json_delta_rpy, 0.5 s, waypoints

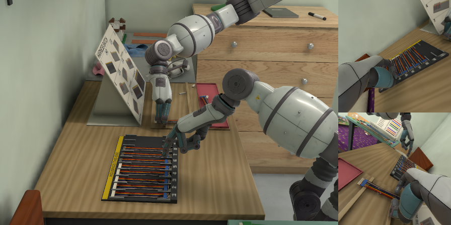R 596 -138 14, -1 5 -100, 0 100 5, 8, tips 24 37 133, 26 77 135, 9 54 92. L 511 199 76, -2 1 -100, -100 -2 2, 0, tips 44 -96 117, 40 -136 150, 7 -50 81. Base. Camera 594 1237 697, -1 -91 -42, -100 0 3

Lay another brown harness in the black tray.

{"right": {"position": {"x": -0.3, "y": 0.5, "z": -2.9}, "rotation": {"roll": 0.1, "pitch": 0.0, "yaw": 0.0}, "grip": 0.00, "thumb": {"thumb_x": 1.0, "thumb_y": 11.4, "thumb_z": -4.4}, "index": {"index_x": 2.1, "index_y": -11.8, "index_z": -5.3}, "middle": {"middle_x": 0.0, "middle_y": -1.0, "middle_z": -4.0}}, "left": {"position": {"x": 0.9, "y": 0.1, "z": 0.4}, "thumb": {"thumb_x": -0.1, "thumb_y": -0.1, "thumb_z": -0.2}, "index": {"index_x": -0.7, "index_y": 0.5, "index_z": 0.0}, "middle": {"middle_x": 0.0, "middle_y": 0.0, "middle_z": -0.1}}, "base": {"forward": -0.1, "left": 0.0, "turn_left": 0.0}}
